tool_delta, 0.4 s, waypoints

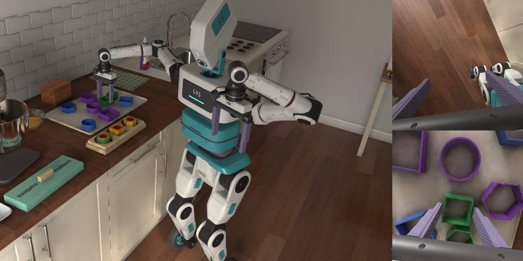R -437 982 2011, 0 100 0, -85 0 52, 72. L 172 707 1182, 0 100 0, -66 0 75, 128. Base. Camera 1017, 4 50 87, 100 -8 0

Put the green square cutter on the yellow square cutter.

R500500501500500500484 L500500500
